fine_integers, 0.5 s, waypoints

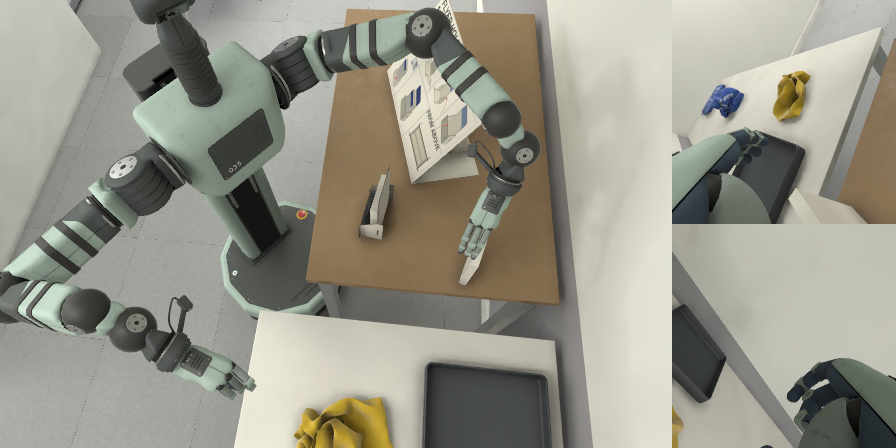R 500 -311 310, 47 1 -88, 80 43 42, 28, tips 13 12 91, 13 68 91, 5 37 62, -8 34 55. L 584 252 213, 2 1 -100, -29 96 0, 81, tips 13 31 88, 18 -110 89, 3 -110 91, -10 -111 88. Base. Camera 696 -194 1110, -34 24 -91, 69 72 -7
50013,-31144,31039,14495,22916,3654,2781,1255,1161,9062,1312,6750,9116,521,3653,6224,-828,3377,5540,58446,25202,21324,-4603,30861,39,8060,1281,3109,8840,1793,-11008,8948,314,-11043,9084,-1041,-11108,8785,0,0,0

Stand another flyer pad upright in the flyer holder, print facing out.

49998,-31156,31038,14488,22914,3656,2776,1261,1166,9061,1323,6808,9101,522,3673,6239,-829,3392,5586,60233,26919,17922,-4870,30827,187,8060,1234,3126,8815,1799,-10993,8960,315,-11129,9115,-1046,-11176,8762,-10,3,-1
